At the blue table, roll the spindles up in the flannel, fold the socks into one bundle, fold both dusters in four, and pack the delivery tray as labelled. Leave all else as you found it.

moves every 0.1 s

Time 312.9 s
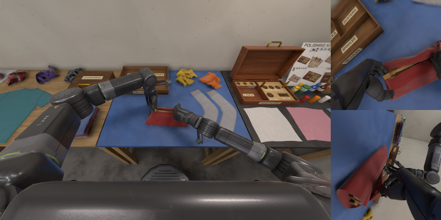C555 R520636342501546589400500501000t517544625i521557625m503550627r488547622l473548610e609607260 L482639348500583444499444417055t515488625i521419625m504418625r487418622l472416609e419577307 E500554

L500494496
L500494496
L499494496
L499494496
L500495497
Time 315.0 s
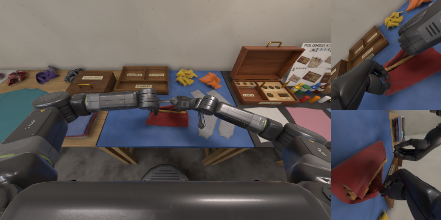C555 R522636354501574568400501501000t517544625i521557625m503550627r488547622l473548610e610591281 L487631334499600490500490400006t515463624i521443625m504442625r487441622l472439609e408578303 E500554

R501501511490500501500 L515507479514500500500e513512502
R501502511491500500500 L517509480514500500500e518515502
R501502510490500500500 L519510480514500500500
R500502509490500500500 L518511481514500500500
R501502509490500500500 L517513483514500500500
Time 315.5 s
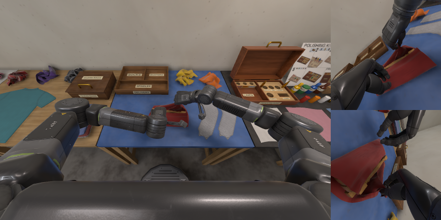C555 R522638359501585553400500501000t517544625i521557625m503550627r488547622l473548610e606586288 L496636325499599516500516401007t515464625i521442626m504442625r487441622l472439609e418586303 E500554

R501503509491500500500 L516516487510501499500
R501504509492500500500 L514517491505501499500
R500504508493500500500 L511517494502500500500
R500502506494500500500 L509514496502499500500e513508499
R500501504496500500500 L507511497
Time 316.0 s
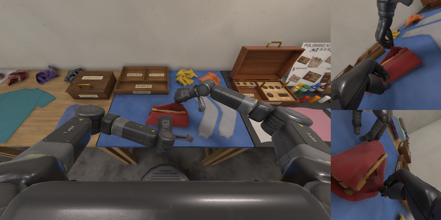C555 R523640363500592540400500500000t517544625i521557625m503550627r488547622l473548610e601585293 L504644321500596527500527404007t515464625i521442626m504442625r487441622l472439609e427594301 E500554

R500501503497500500500 L505508498501500500500
hold
L500501499
hold
hold
hold
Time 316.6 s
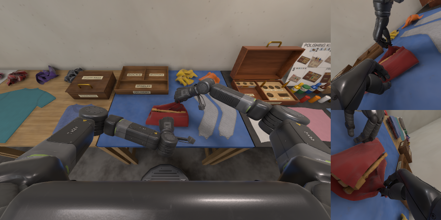C555 R523641364500593537400500500000t517544625i521557625m503550627r488547622l473548610e600585294 L505647321500596528500528404007t515464625i521442626m504442625r487441622l472439609e429595301 E500554

L499499501
R499499499 L499499503
L499498504
L499498504
L499499505
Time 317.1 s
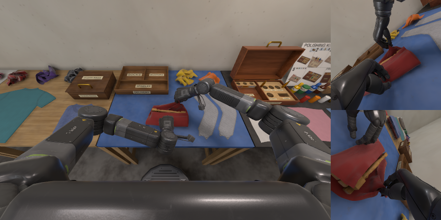C555 R523641364500593537400500501000t517544625i521557625m503550627r488547622l473548610e600585294 L505647323500596527500527404007t515464625i521442626m504442625r487441622l472439609e429595301 E500554

L500499505
L500499505
L500499505
L499498505
L499498505
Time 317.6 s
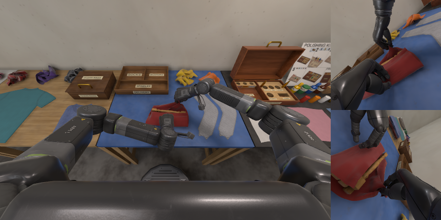C555 R523641364500593537400500500000t517544625i521557625m503550627r488547622l473548610e600585294 L505647326500596527500527404007t515464625i521442626m504442625r487441622l472439609e428594302 E500554

L499499505
L499499505
L499499505
L499499504
L500499502e500495503
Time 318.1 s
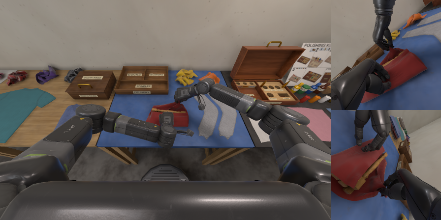C555 R523641364500593537400500500000t517544625i521557625m503550627r488547622l473548610e600585294 L505647329500596527500527404007t515464625i521442626m504442625r487441622l472439609e428593302 E500554

Le501496502
hold
L499499499
hold
L498497499500501500500t500504500i500496500m500496500r500496500l501497500
L497493498t500510500i500490500m500491500r501492499l501492500
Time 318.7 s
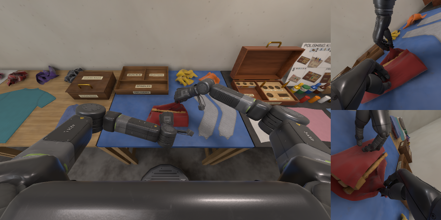C555 R523641364500593537400500500000t517544625i521557625m503550627r488547622l473548610e600585294 L505647329500596527499527404009t515465625i521442626m504441625r487441622l472438609e427592303 E500554

L496488499499500500500t500515500i500485500m500486500r501490499l500491500
L493483501498500500500t500513500i500487500m500488500r500491500l500487500
L491482504495500500500r500491500
L490485508492500500500
L489488513489500500500
